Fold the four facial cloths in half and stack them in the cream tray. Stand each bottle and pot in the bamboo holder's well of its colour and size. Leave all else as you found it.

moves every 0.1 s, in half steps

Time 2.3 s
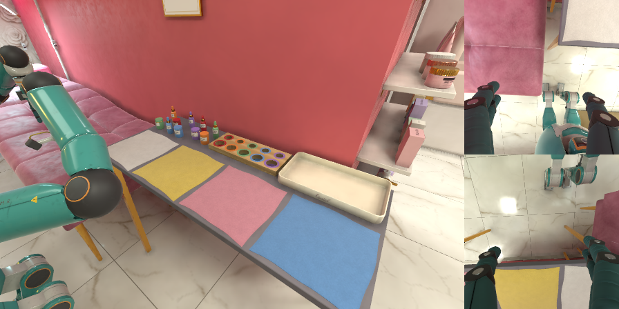C533 R387590371500600500421499561126t500425646i512574647m488574647e430567320 L316584436499600500579500439126t500575645i512426647m488426647e254560460

hold
B503499500
B512495500
B524490500
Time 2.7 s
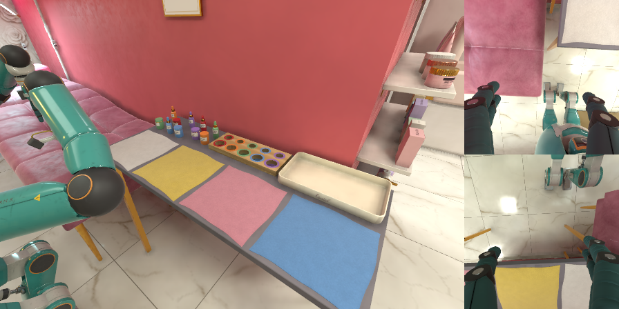C533 R389590372500600501421500561126t500425646i512574647m488574647e432567321 L318584437500600500579500439126t500575645i512426647m488426647e256560461

B535486500
B545482500
B552479500
B557477500
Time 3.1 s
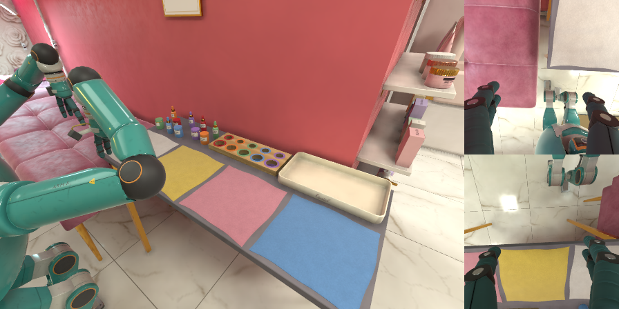C533 R405590382500600501421500561126t500425646i512574647m488574647e448567331 L334584447500600500579500439126t500575645i512426647m488426647e273560471

B560476500
B560476500
B556477500
B550479500
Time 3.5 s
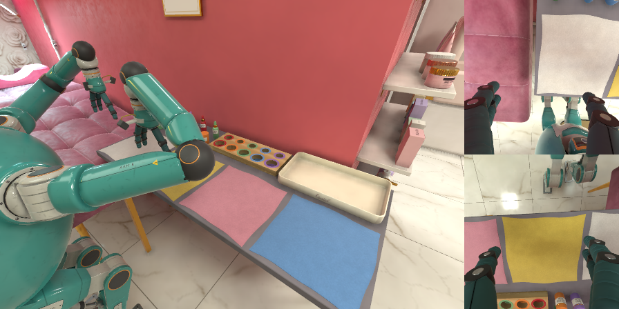C533 R430591396500600500421499561126t500425646i512574647m488574647e472567345 L359584461499600500579500439126t500575645i512426647m488426647e297560485

B542483500
B534487500
B523491500
B511495500
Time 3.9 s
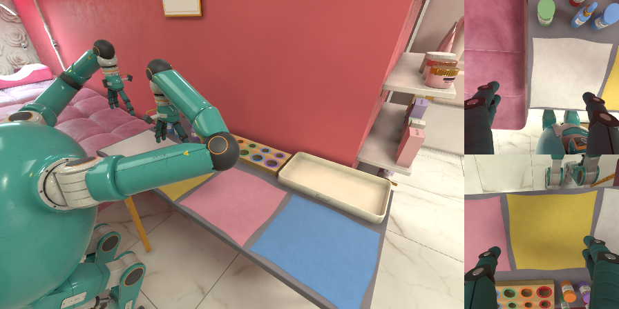C533 R445591405499600500421499561126t500425646i512574647m488574647e486567354 L373584470499600500579500439126t500575645i512426647m488426647e311560494

hold
hold
hold
hold
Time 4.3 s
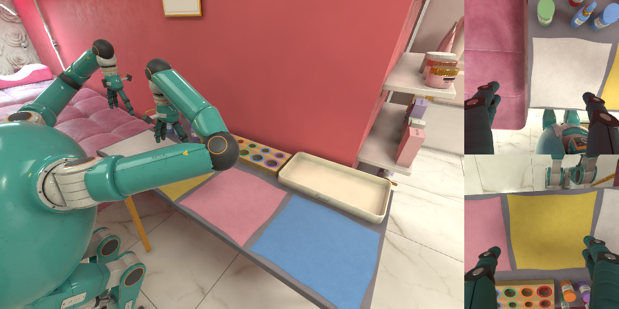C533 R444590404500600500421499561126t500425646i512574647m488574647e487567354 L373584470499600500579500439126t500575645i512426647m488426647e311560494

hold
hold
R497500503500496500500t500501500i500499500m500499500 L500502500500496500500t500498500i500502500m500502500
R493502506500492500500t500510500i500490500m500490500e498492504 L500504500500492500500t500490500i500510500m500510500e490492498
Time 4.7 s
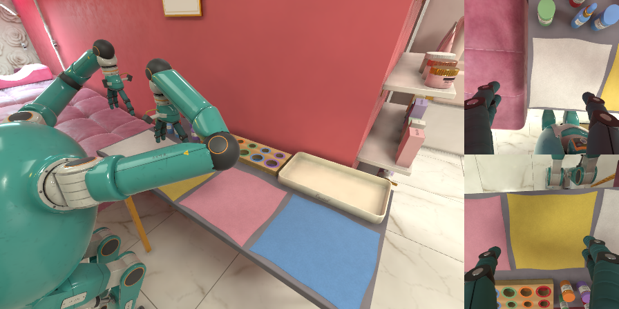C533 R444591405500600500420499559126t500426646i512573647m488573647e487567354 L373584470499600500581500441126t500574646i512428647m488428647e311560494

R489502510500490500500t500512500i500488500m500488500e497488507 L498508499500490500500t500488500i500512500m500512500e486488496
R486502511500486500500t500511499i500489499m500489499e497488512 L498508499500486500500t500489500i500511500m500511500e485486495
R482504516500482500500t500508499i500490499m500490499e495488515 L498512499500482500500t500492500i500511500m500511500e485486495
R481504518500480500500t500506500i500489500m500489500e495484517 L499512497500480500500t500494500i500511500m500511500e481482494
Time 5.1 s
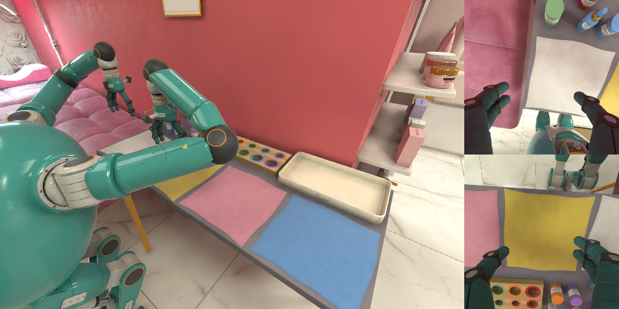C533 R441591407500600500414500552102t500439645i512558647m488558647e486564357 L373586470499600500586501449102t500561646i512441647m488441647e308557493

R478506521500476500500t500506500i500488500m500488500e493484521 L497514497500476500500t500495500i500511500m500511500e479482493
R474506524500472500500t500506500i500488500m500488500e491482525 L496516498500472500500t500494500i500511500m500511500e482482492
R471506526500470500500t500507500i500488500m500488500e489482530 L498520499500470500500t500493500i500511500m500511500e485490495
R467506529500466500500t500508500i500488500m500488500e490484533 L499522497501468498500t500492500i500511500m500511500
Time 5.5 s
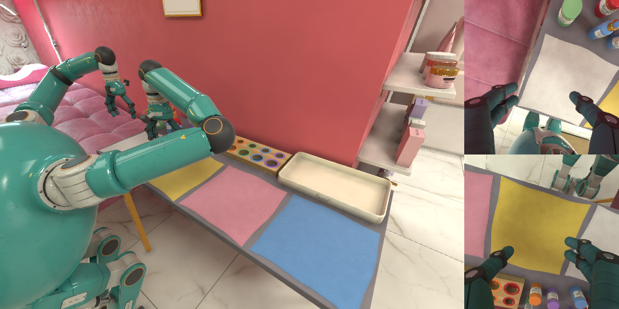C533 R435593413500600500405500530077t500448646i512542647m488542647e484561362 L372590469499600500595501470078t500552646i512457647m488457647e305554491

R469506530500466500500t500509500i500495500m500495500e488482532 L498522499501466498500t500491500i500505500m500505500
R470506528500466500500t500509500i500495500m500495500e487480529 L496520498500466500500t500491500i500505500m500505500
R467506529502466501500t500509500e484480530 L497520497498466499500t500491500i500504500m500504500
R467508529502468501500t500504500i500499500m500499500e484484532 L499522497500466500500t500491500
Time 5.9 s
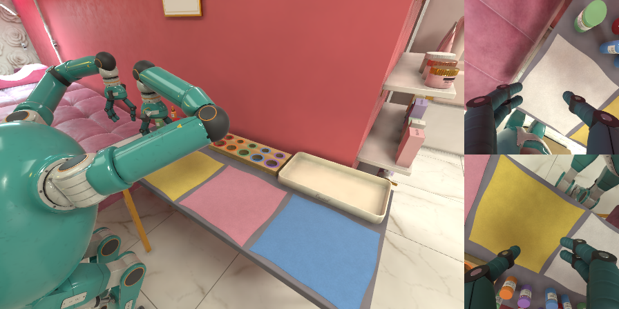C533 R428594420500600500400500505061t500459646i512537647m488537647e481556370 L372595468500600500600500495061t500541646i512463647m488463647e303554491

R467508529500468500500t500506499i500493499m500493499e483492538 L498522499500468500500t500498499i500505499m500505499
R468506527500466500500t500503500i500499500m500499500e481498542 L498520499500468500500t500489498i500512498m500512498
R467506529500466500500t500508499i500494499m500494499 L498522499500466500500t500496499i500503499m500503499
R469508530499466502500t500502500i500502500m500502500 L499522497500466500500t500499500i500497500m500497500
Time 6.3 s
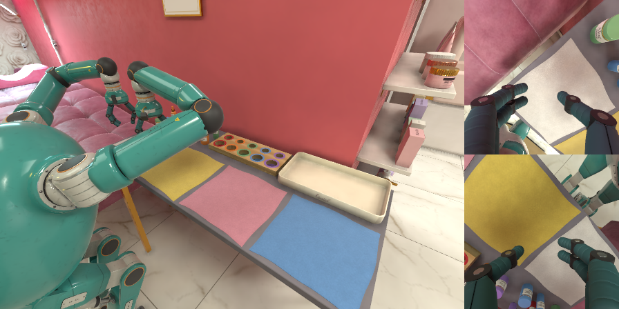C533 R422595425500600500401500483053t500463645i512533646m488533646e477556379 L371599468499600500599501517046t500533645i512471646m488471646e302555491

R469508530499466502500 L498522499500466500500t500503501i500494501m500494501
R468508527502466501500 L498522499501466498500
R468512527502466501500e479498532 L498522499501466498500
R470514528500466500500e477486527 L499522497500468500500
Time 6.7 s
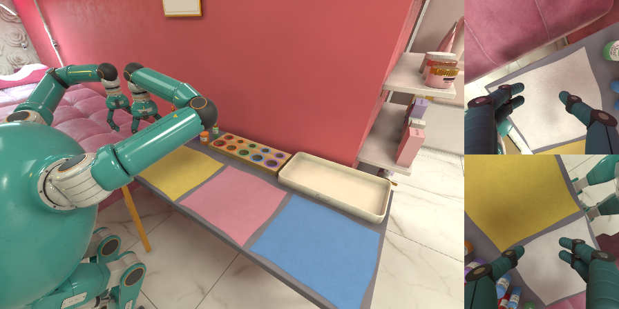C533 R414598432500600500410500456054t500464645i512535646m488535646e473557387 L371605468500600500590500545054t500536646i512465647m488465647e301556491

R473520525500466500500e479496528 L499520497498468499500
R474526524500468500500e486512527 L498520499498466499500
R478530521500466500500 L500522500500466500500
R481534518502466501500 L500522500500468500500
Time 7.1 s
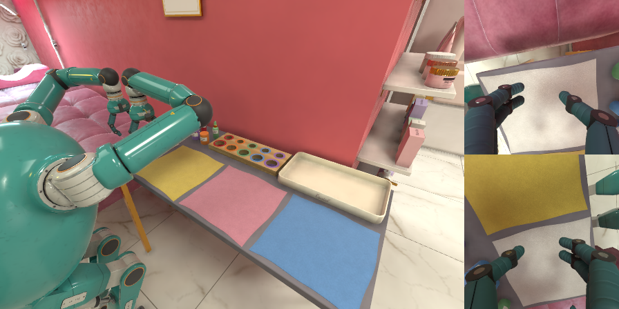C533 R409604437500600499425500434054t500464645i512535646m488535646e469558394 L371609468500600500576500565054t500536646i512465647m488465647e300557492

R485534513502470501500 L500520500500470500500
R490534509500472500500 L498518499500472500500
R493532506500478500500 L498516499500478500500
R496528505500486500500 L500516500500486500500
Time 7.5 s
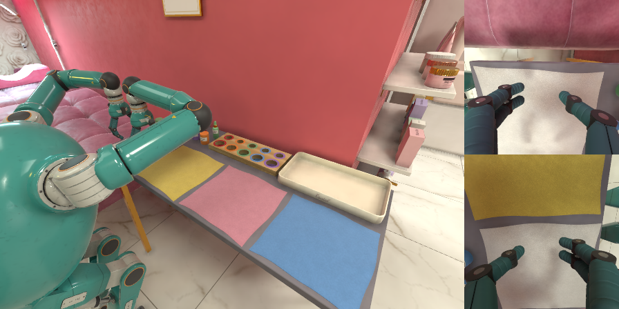C533 R407610439500600500437500422054t500464645i512535646m488535646e467564397 L371613468500600500563500578054t500536646i512465647m488465647e300558492

R497524503 L500512500500492500500
R497520503 L500510500
R497516503 L500508500
R499512502 L500506500
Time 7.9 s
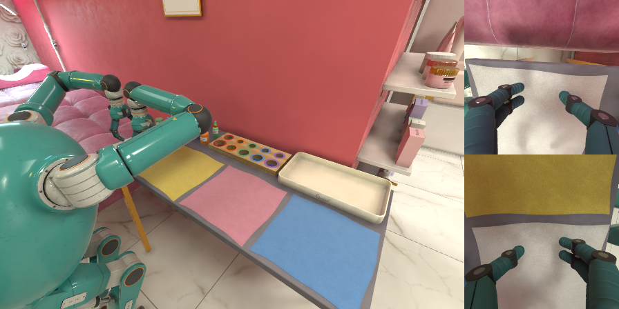C533 R406615440500600500439500421054t500464645i512535646m488535646e467566398 L371615468500600500560500580054t500536646i512465647m488465647e300559492

R500506500
hold
L500500500
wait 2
R500502500 L500502500
R502504501 L500506500
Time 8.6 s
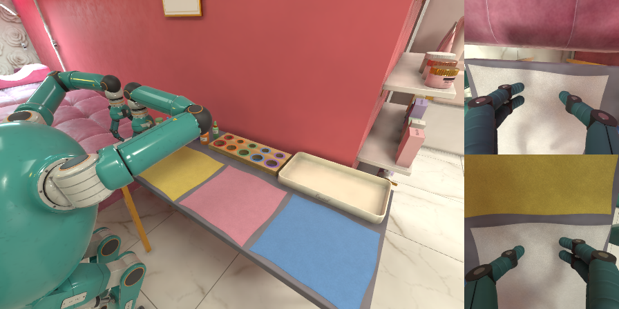C533 R406616440500600500439500421054t500464645i512535646m488535646e467567398 L371615468500600500560500580054t500536646i512465647m488465647e300560492

R501508503 L501510498
R501510503502500501500 L501512498500502500500
R501512503 L501512498
R502512501 L501512498
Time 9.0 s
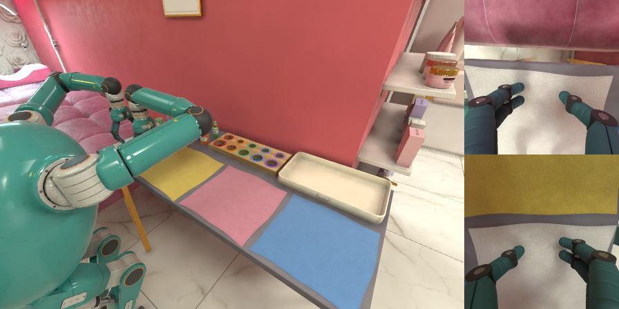C533 R407618440500600501439500421054t500464645i512535646m488535646e468568398 L371618467500600500561500579054t500536646i512465647m488465647e300561493

R502512501 L501512498
R501510503 L500512500
R501508503 L500510500
R501506503 L500508500
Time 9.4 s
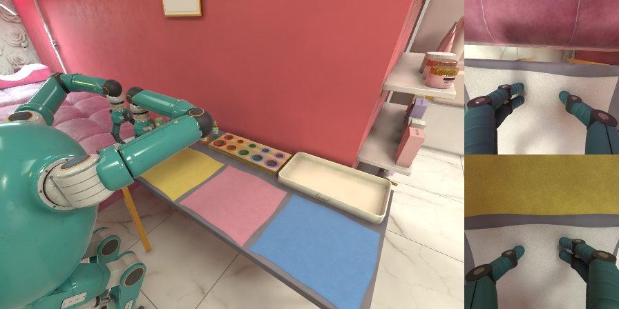C533 R407620441500600501439500421054t500464645i512535646m488535646e468569398 L371620467500600500561500579054t500536646i512465646m488465646e301561493

hold
Ri500500501
R500504500m500500501
L500506500501500498500i500499501
hold
Rt500505500i500496500m500496500 Lt500493499i500505500m500505500
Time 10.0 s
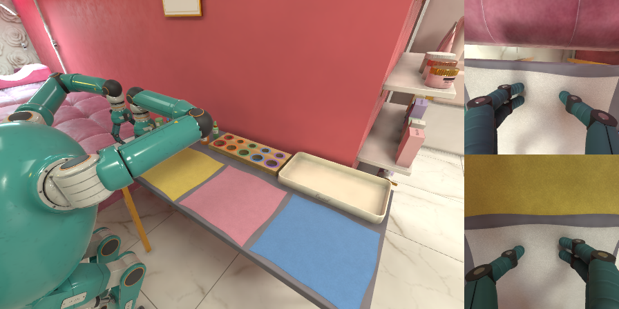C533 R407620441500600500439500421054t500464645i512535646m488535647e468570398 L371620467500600500561500579054t500536646i512465646m488465646e300562493

Rt500503500i500497500 L500506500498500499500t500485497i500511499m500511499
Rt500506499i500495499m500495499 Lt500475493i500519496m500519496
Rt500514497i500487498m500487498 Lt500476492i500522495m500521495
Rt500519495i500484497m500483497 Lt500511502i500498501m500494501
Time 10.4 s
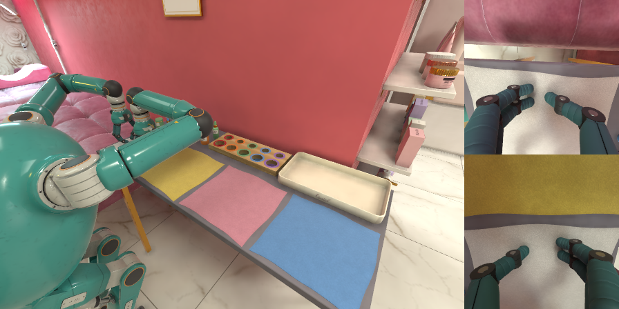C533 R407620440499600500439500421042t500472644i512530646m488532646e468570398 L371620467500600498561501579015t500513640i512480643m488482643e300562493

Rt500495501i500501501m500499500 Lt500519506i500487504
Rm500506501
R500500500500500500500i500509502m500509502 L500500500t500510502i500486503m500490502
Rt500495501i500509502m500508502 Lt500508501i500487502m500493501
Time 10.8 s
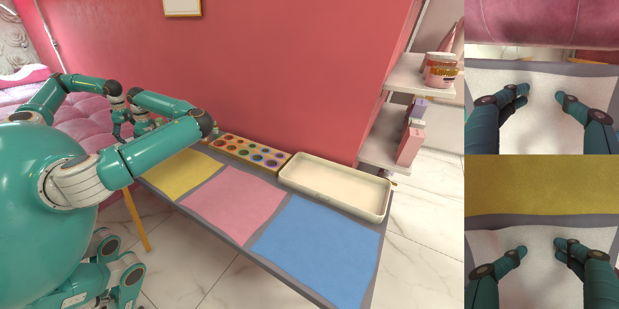C533 R407620441500600500439500421043t500468645i512527646m488529646e468570398 L371620467501600499561500579043t500531645i512473646m488469646e300562493

Ri500508502m500507502 Lt500506501i500488502m500494502
Ri500508501m500507501 Li500489501m500495501
Ri500508501m500507501 Lt500501500i500489501
Lt500498500
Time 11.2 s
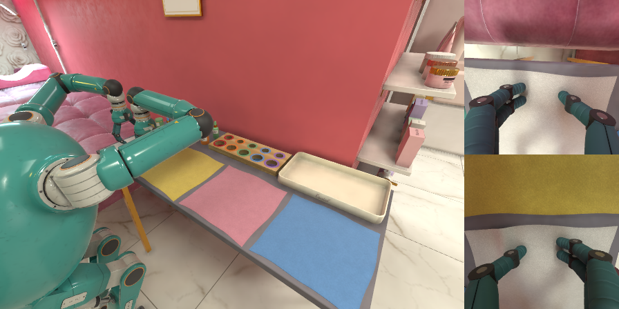C533 R407620441500600500439500421047t500467645i512531646m488531647e468570398 L371620467501600499561501579050t500535646i512467646m488468647e300562493

Ri500506501
Ri500506501
Rt500503500i500501501m500500501 Li500495502m500497501
Rt500509498i500494499m500493499 L496506498
R499506497t500521494i500484496m500484496 L496508498i500496502
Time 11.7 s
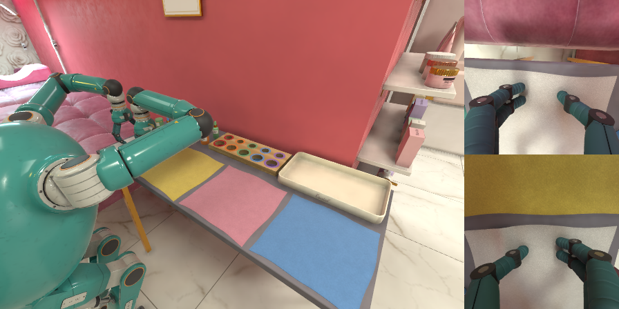C533 R407620441499600500439500421043t500471645i512530646m488531647e468570398 L371620467501600499561501579049t500533646i512466647m488467647e300562493

Rt500529489i500476493m500475493
Rt500495502i500501501m500500501 Li500496501m500498500
Rt500497503i500501502m500500501
R498502499t500502502i500498501m500498501 L498508499
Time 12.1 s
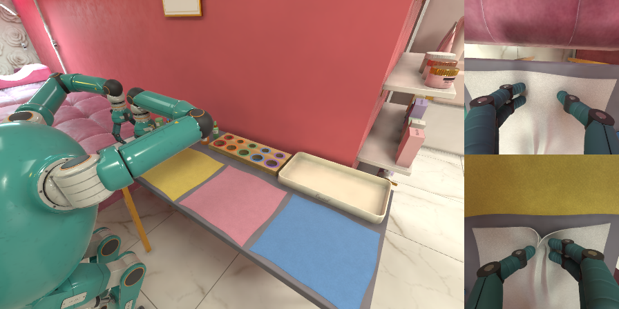C533 R407620441500600501439500421019t500482643i512518644m488518644e468570398 L371620467500600498561501579049t500533646i512467647m488468647e300562493

R498502499t500492502i500508502m500508502 Li500497501
Rt500487503i500512503m500512503 Lt500499499
Rt500484503i500514503m500514503 Lm500499500
Ri500513503m500513503 Li500498501
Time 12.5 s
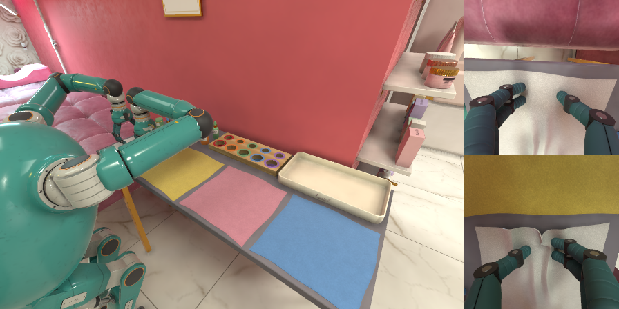C533 R407620441500600501439500421033t500473645i512523646m488524646e468570398 L371620467500600499561501579048t500532645i512467647m488468647e300562493

Rt500492501i500512502m500511502
R500500500i500511502m500510502 L500500500500500500500
Li500498501m500499500
Rt500501500m500507501 Lm500501500
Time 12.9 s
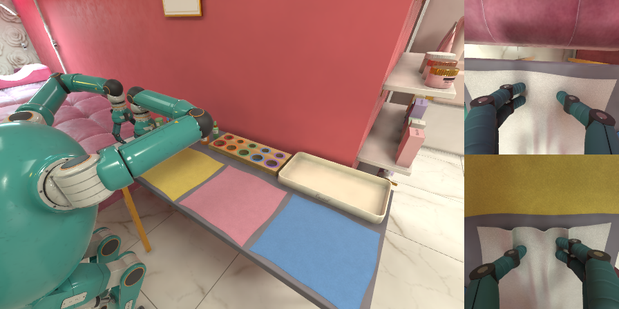C533 R407619441500600500439500421046t500467646i512530647m488530647e468570398 L371620467500600498561501579048t500532645i512467647m488467647e301562493

Rt500504500 Li500499501
Ri500503501m500504500
Rm500502500 Li500499500
Ri500502501m500501500 Li500499500
Ri500501501m500499500 Li500500499
Ri500501500m500498500
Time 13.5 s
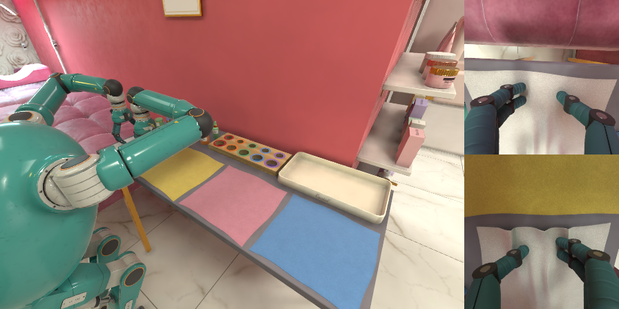C533 R407619441500600500439500421042t500471646i512530647m488531647e468570398 L371620467500600498561501579047t500532645i512467647m488468647e301562493

Ri500501500m500497500
Ri500499500m500496500
Rm500495499
Rt500501500i500499500m500495499 Li500501501
Rm500495499
Ri500498500m500498500
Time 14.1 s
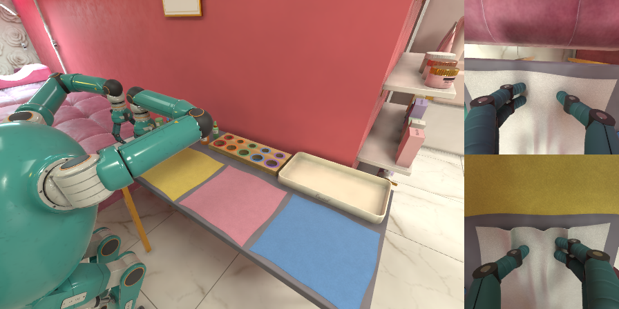C533 R407620441499600500439500421039t500472646i512529647m488527647e468570398 L371620467500600498561501579047t500532645i512467647m488468647e301562493

Rm500500501 Li500501500
Ri500498499m500501500
Ri500497500
Ri500497500 Li500502500
Ri500497500
Li500502500
Ri500497499 Li500502499
hold
Ri500497499
hold
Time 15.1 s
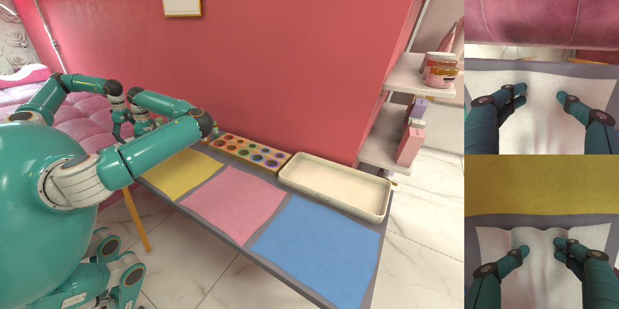C533 R407620441500600500439500421037t500472646i512525646m488527646e468570398 L371620467500600498561501579046t500532645i512470646m488468647e301562493

Ri500499500 Li500499500
Ri500501500
hold
Rm500499500
hold
hold
hold
Ri500501501
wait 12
Ri500502500
hold
hold
hold
hold
hold
hold
R500504500t500506499i500496500m500495500 L500502500t500496501i500504501m500505500
R500506500 L500504500
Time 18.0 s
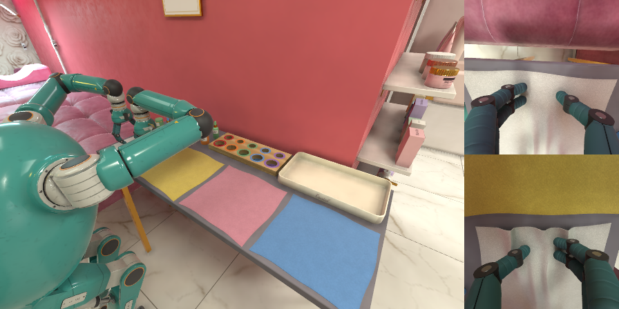C533 R407620441499600500439500421034t500475646i512526646m488526647e468570398 L371620467500600498561501579044t500530645i512470647m488469647e301562493

Ri500496500 Lt500496500i500505500m500505500
Rt500505500i500496500m500495500 L501506503t500494500i500505500m500505500
Ri500496500m500495500 Li500506500m500505500
Rt500504500i500495500 Lt500495500i500501500m500506500
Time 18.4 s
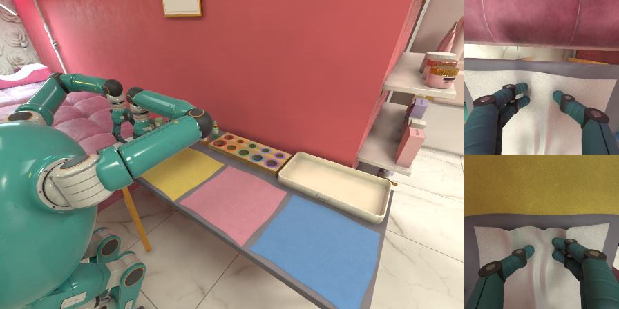C533 R406620440499600500439499420027t500480645i512524647m488524647e468570398 L371620467500600498561501579036t500526646i512471647m488475647e301562493

Rt500504500m500498500 Lt500494500m500506500
Rt500505500i500495500m500499500 Lt500494500m500506500
Ri500499500 Lt500494500i500501500m500506500
Rt500505500 L500506500t500499499m500506500
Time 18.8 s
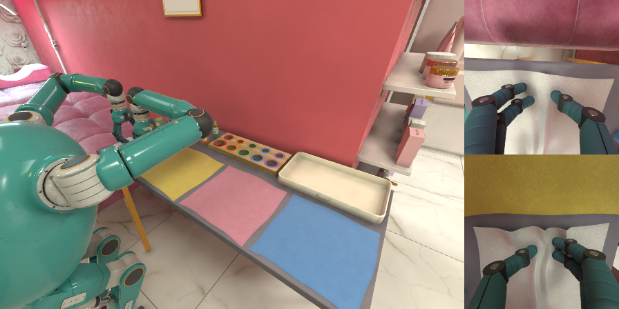C533 R407620440499600500439499421022t500485645i512524647m488524647e468570398 L371620467500600499561501579031t500523646i512469647m488481647e301562493

Rt500505500 Li500501500m500506500
Rt500505500i500499500 Lm500506500
Rt500505500 Lm500506500
Rt500505500 Lm500506500
Rt500504500 Lt500495499i500504499m500505498
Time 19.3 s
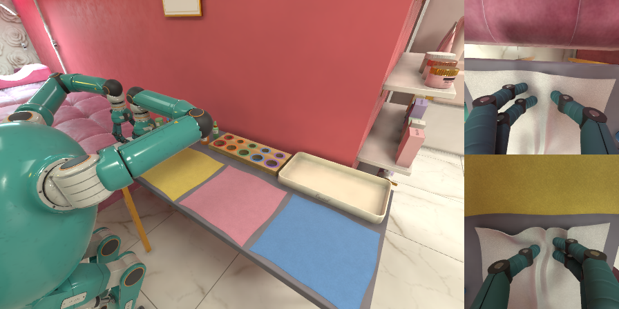C533 R407620441499600500439500421019t500489646i512525647m488525647e468570398 L371620467500600498561501579027t500523645i512470647m488486648e301562493

Rt500511494i500490497m500490497 Lt500483494i500513497m500514494
Rt500521488i500481494m500481494 Lt500474488i500522493m500522489
Rt500527483i500475491m500476491 Lt500475488i500523493m500520490
Rt500519488m500482493 Lt500484492i500517495m500514494
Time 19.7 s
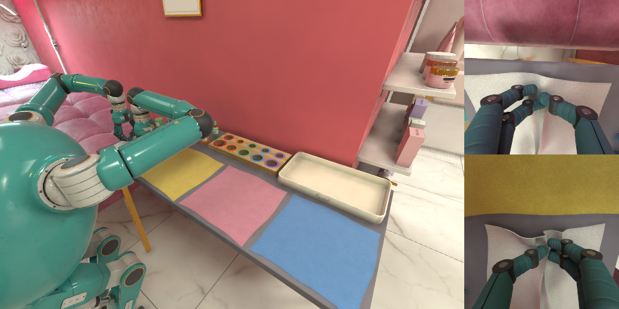C533 R407620441500600500439500421000t500500641i512517644m488516644e468570398 L371620467500600498561501579000t500503638i512489641m488500641e301562493

Lt500488495m500514495
Lt500489495i500506499m500515494
Lt500487494i500507498m500516493
Lt500508507i500494506m500498504
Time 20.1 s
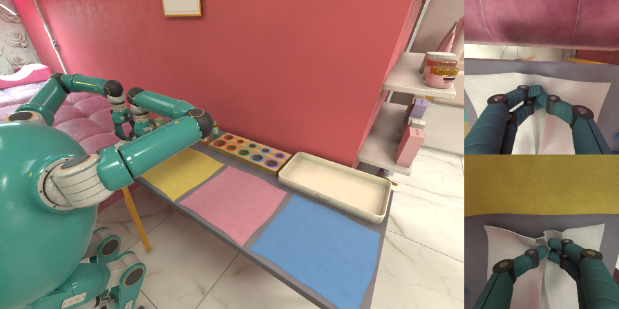C533 R407620441500600500439500421000t500501641i512517644m488515645e468570398 L371620467500600499561501579000t500501640i512494642m488501644e301562493

Lt500507506i500495505m500499503
Lt500504505i500497504
Lt500500502i500502501
Lt500498501i500502501
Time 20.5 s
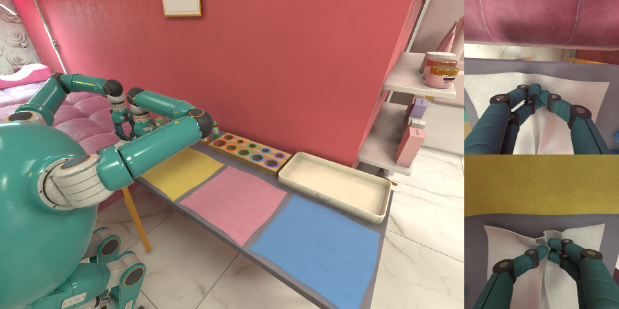C533 R407620441500600500439500421000t500501641i512517644m488515645e468570398 L371620467500600499561501579000t500505645i512491646m488500646e301562493

Lt500497501i500503501
Lt500497501i500504501
Li500505500
Li500506500
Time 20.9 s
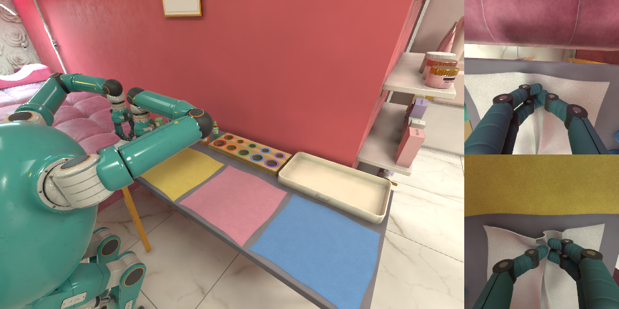C533 R407620441500600500439500421000t500501641i512517644m488515645e468570398 L371620467500600499561501579000t500502646i512493647m488498647e301562493

Lt500499499i500502499
Lt500488493i500511495m500511494
Lt500478486i500519490m500519489
Lt500473481i500524487m500524485
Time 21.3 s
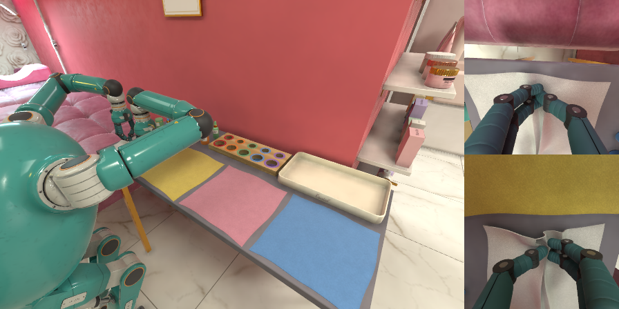C533 R407620441500600500439500421000t500501641i512517644m488515645e468570398 L371620467500600498561501579000t500498644i512495646m488499646e301562493

Lt500475483i500522488m500523486
hold
Lm500521488
hold
hold
hold
Lm500520488
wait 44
L500498500
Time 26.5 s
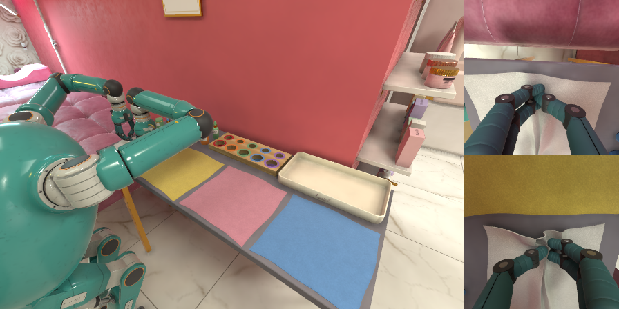C533 R407620441500600500439500421000t500501641i512517644m488515645e468570398 L371620467500600499561501579000t500496643i512497645m488502645e301562493

L499496497t500479485
L498492495t500487491i500512493m500512493
L496488494t500499498i500505498m500502498
L496488494t500517502i500490501m500485501
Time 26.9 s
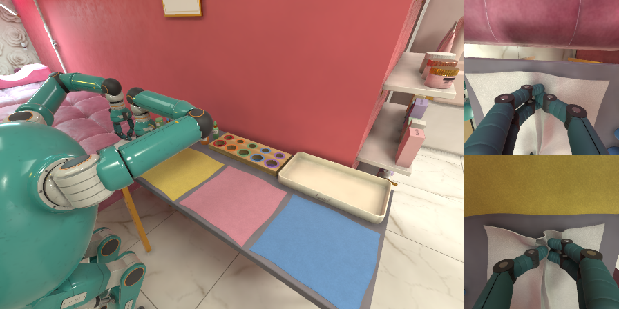C533 R407620441500600500439500421000t500501641i512517645m488515645e468570398 L371618466500600499561501579000t500499643i512496646m488500645e300561493

L498492495t500521502i500483501m500481501
L499496497t500532503i500477501m500469502
Lt500530503i500475501
L500500500503500499500i500482500m500480500
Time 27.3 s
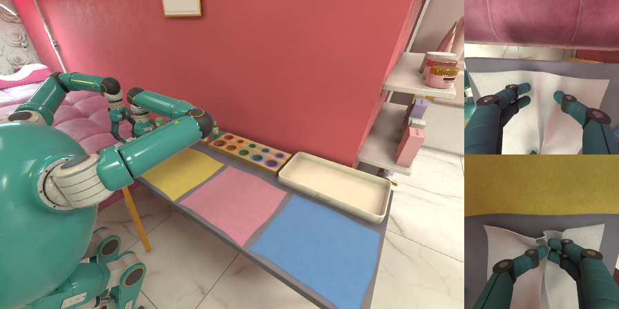C533 R407620441500600500439500421000t500501641i512517645m488515645e468570398 L370617465500600499561501579042t500531646i512471647m488472647e300561493

Lt500509500
L500500500500500500500
Lm500498500
L500500500
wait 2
L500502500
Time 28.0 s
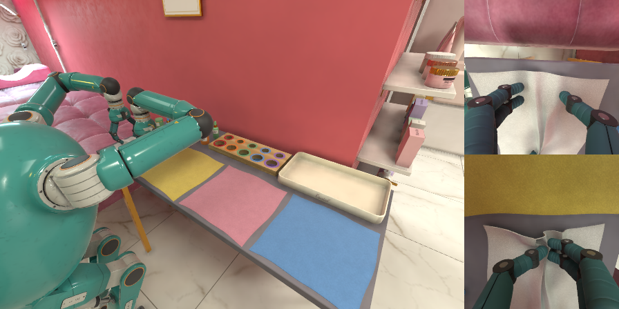C533 R407620441500600500439500421000t500501641i512517644m488515645e468570398 L370617465500600499561500579055t500537646i512465647m488464647e300561493

L500504500
L500506500
L500508500
L500510500
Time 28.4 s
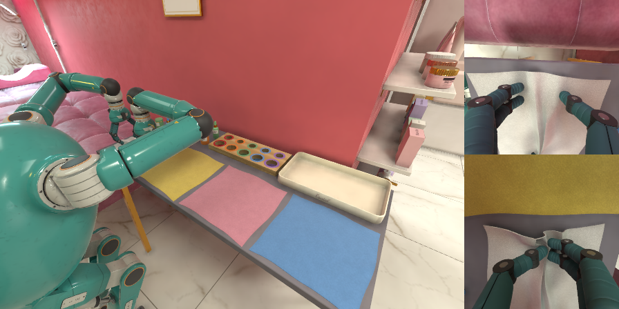C533 R407620441500600500439500421000t500501641i512517644m488515645e468570398 L370618465500600499561500579055t500537646i512465647m488464647e300561493

L500508500
L500506500
L502506501
hold
